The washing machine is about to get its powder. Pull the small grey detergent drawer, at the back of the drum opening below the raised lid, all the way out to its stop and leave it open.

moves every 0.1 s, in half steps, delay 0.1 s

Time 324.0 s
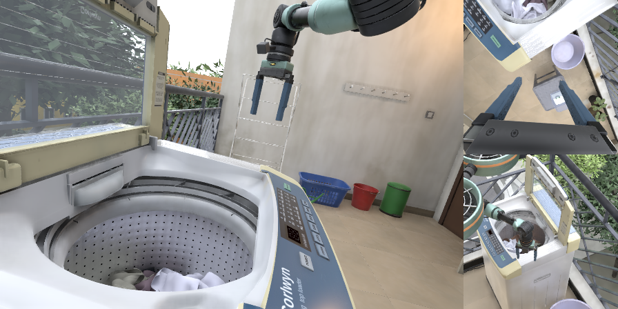C513 R524509423498600500429498571080e548455352

hold
R489500488501496506500
R473500469501492513500
R455502448504488519500
R442502435507484526500
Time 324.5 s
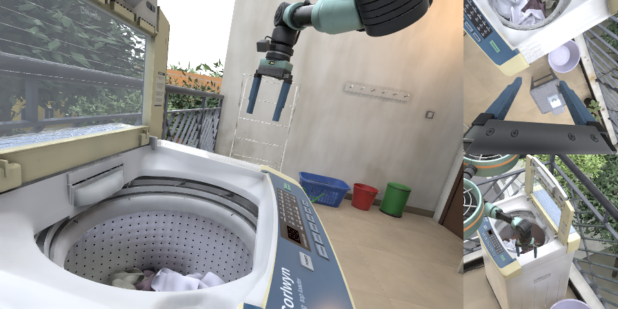C513 R520509419491600501427493568080e549455349

R434502425509482531500
R430502420510480532500
R429500418510480532500
R427498417510480532500
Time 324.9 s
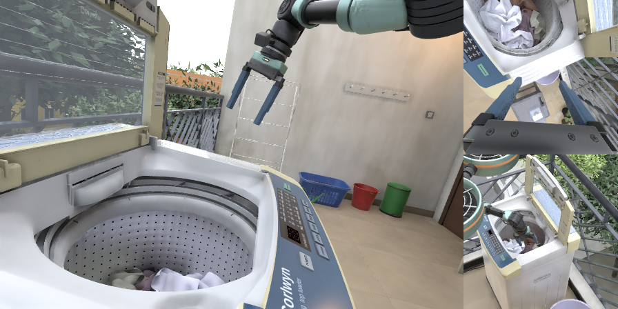C513 R505510402468595505422470555080e558458334

R427498417513480532500
R429500418515482533500
R429500418516482534500
R429498418518482532500
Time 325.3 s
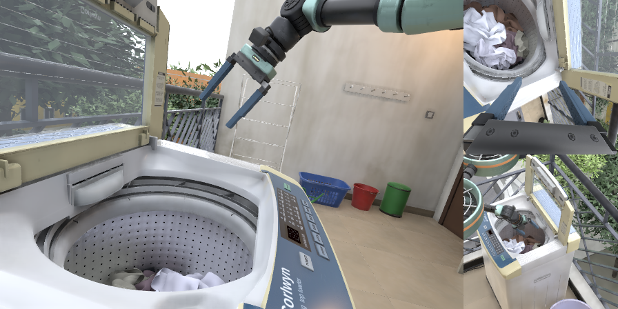C513 R489509384444583509426446539080e570458321

R429496418519484531500
R430496416520486532500
R432496420520486532500
R437496427520488529500
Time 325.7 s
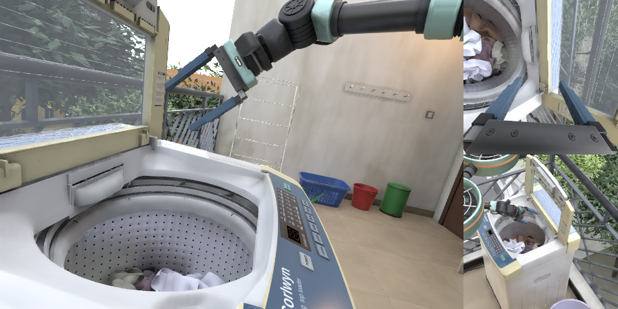C513 R473509365425566512437425521080e581458314

R448496439516490524500
R462496452512494519500
R476498471509496513500
hold
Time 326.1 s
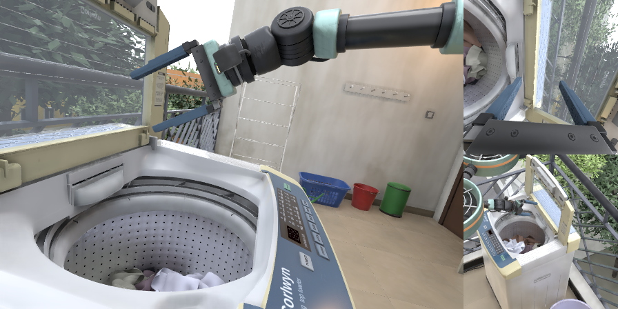C513 R463508353415551513450414509080e585460315

R498500499
hold
hold
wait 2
R500508500e498508499
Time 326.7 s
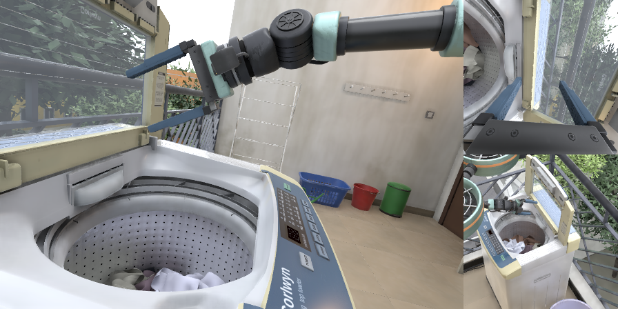C513 R462508352414550513451413508080e585460316

R500520500e498520499
R500534500e500534500
R500544500e501542503
R500550500e500544504
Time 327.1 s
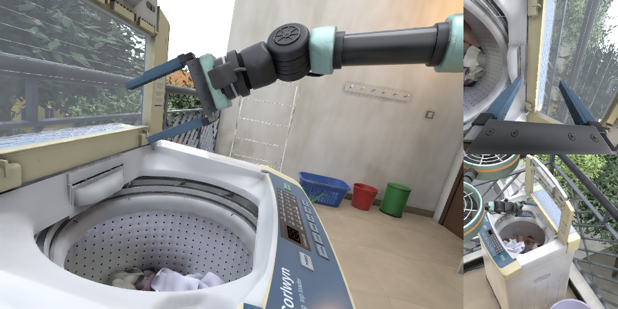C513 R462514352414550513451413508080e585464316

R500548500e501542503
R500544500e500540500
R500540500e500540500
R500538500e500540500
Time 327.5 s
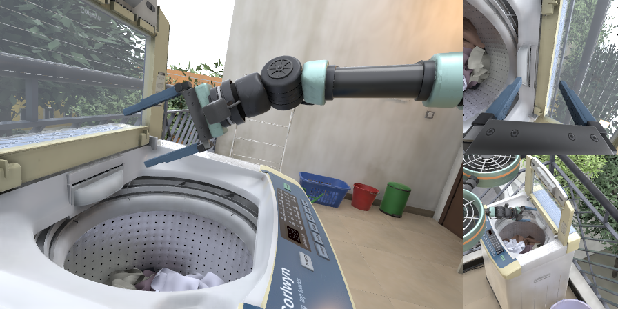C513 R462524352414550513451413507080e585474316

R500538500e500540500
R500538500e499538497
R500540500e500540500
R500538500e500540500
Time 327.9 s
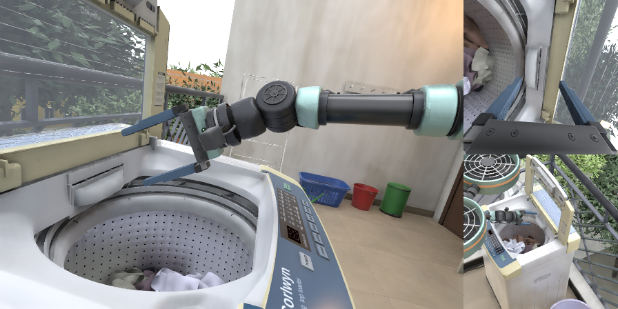C513 R462533352414550513451413508080e585483316

R500540500e500540500
R500536500e499538497
R500524500e500534493
R500510500
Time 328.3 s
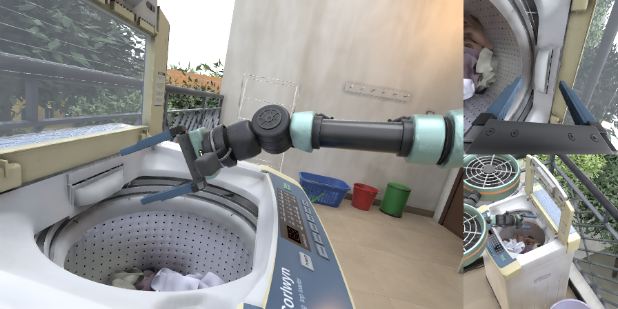C513 R462541353414550513451413508080e585492316

hold
hold
hold
hold
R485506498503500511467
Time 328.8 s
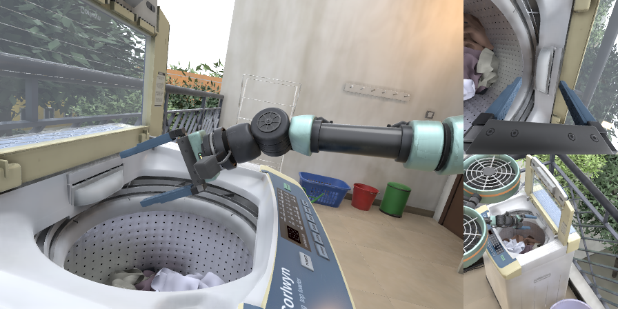C513 R462542352414550513451413508080e585494316

R471512498504500524500
R458518502504500531500
R454520506503500533500
R460520508503500525500
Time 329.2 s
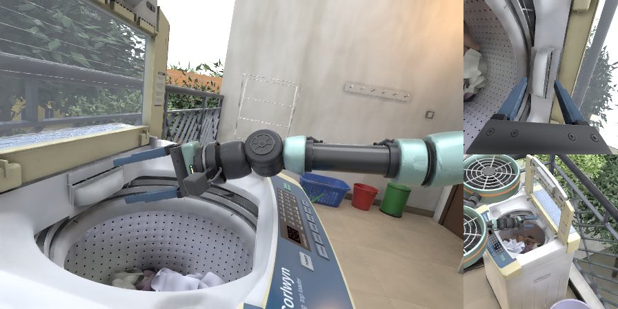C513 R456544352408536514464407505050e585500325

R470516507503500518500
R479510503501498513500
R487504501
hold
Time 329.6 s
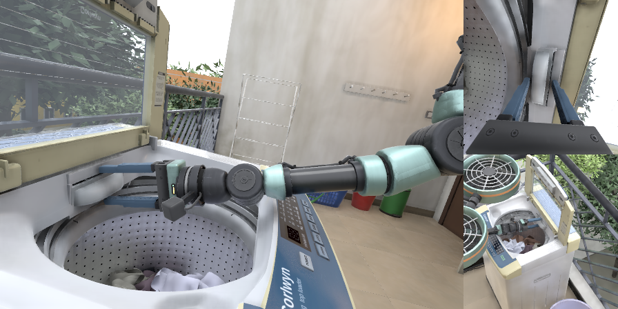C513 R449547354404522515479402503047e580504340

hold
R496500500500500500460
R496500500500500500460
R496500500501500498460
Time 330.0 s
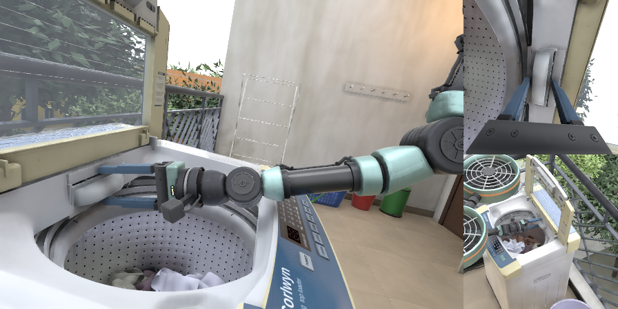C513 R449547354403520515480402503046e580504341

R496500500501500498490
R498500499501500498490
R503500499501500498490
R508502498
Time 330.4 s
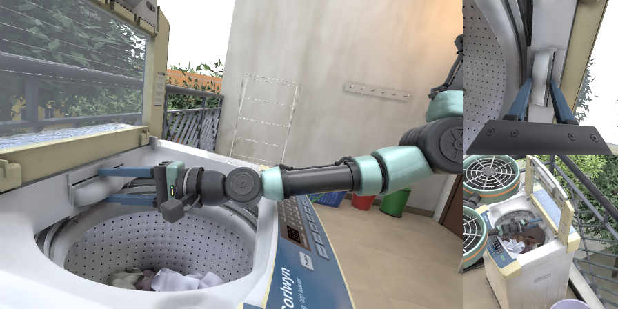C513 R449547354403520515480402503037e579504341

R514500497500500496500
R522500495500500493500
R528498494499500487500
R535498494497500479500
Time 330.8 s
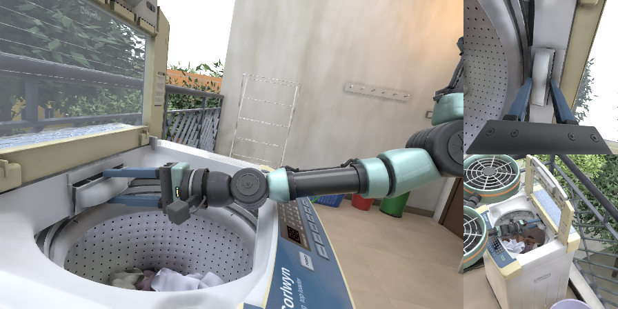C513 R452547354403521515480402503037e583505340

R548498492497500479500
R557498488497500482500
R559498490498500485500
R556494490497500486500
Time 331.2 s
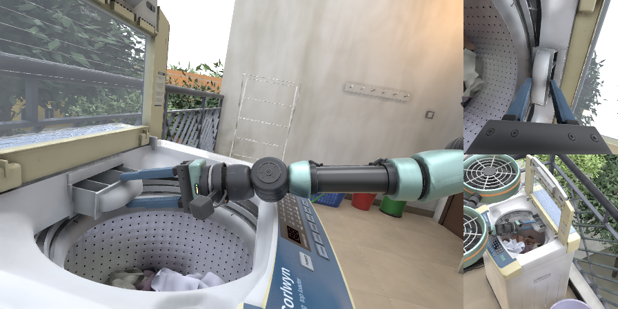C513 R461547352406531514470405505038e591503331

R543494492
R529496495
R519496496
R512496496
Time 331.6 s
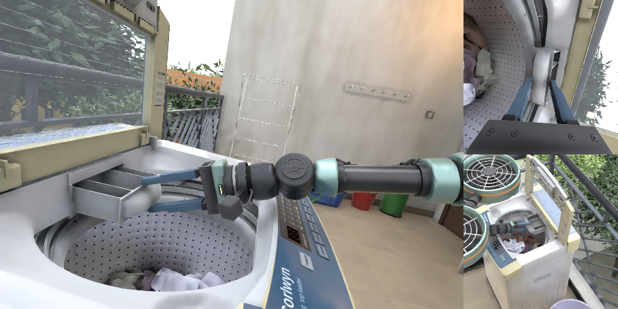C513 R470547351407535514466406505038e599502326

hold
hold
R516500493498500492540
R527496491497502489540
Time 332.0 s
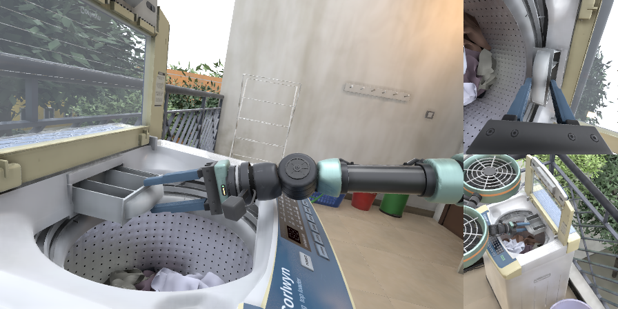C513 R471547351407535514466406505038e600501326

R539476491498502485536
R536454492497500482500
R533432497497500479500
R532416499498500477500
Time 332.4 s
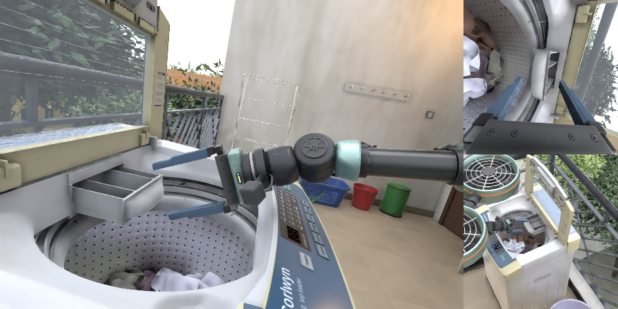C513 R478542348411544514456410507080e602494314

R524416499497500482500
R517428499497502486500e481448455
R509452501499502490500
R503470499499500494500
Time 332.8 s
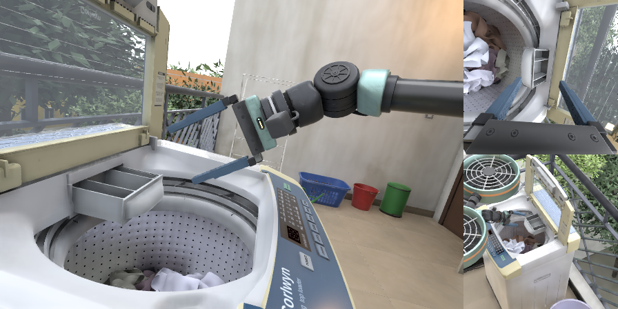C513 R483524348419557513444418509080e598480299

R500486500
hold
hold
hold
hold
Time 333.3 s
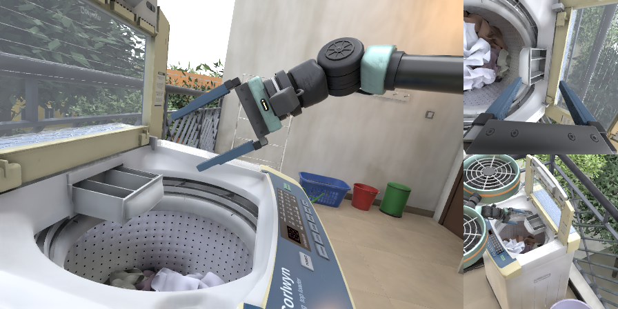C513 R484521348420559512442419510080e597478298

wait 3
R500500500501500498500
hold
R500500500500500500500
hold
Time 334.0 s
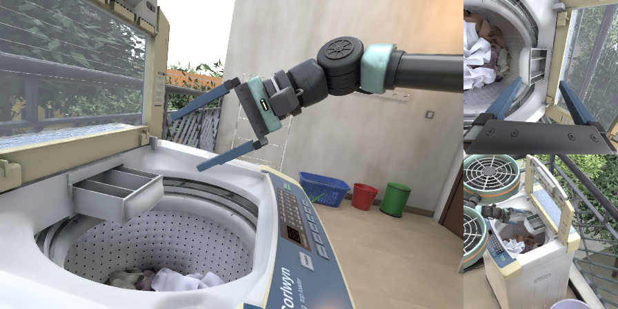C513 R484521348420559513441419509080e596477297

hold
hold
hold
hold
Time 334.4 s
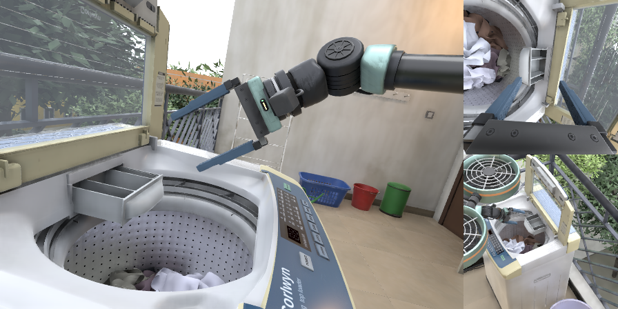C513 R484521348420559512442419509080e597477297

done
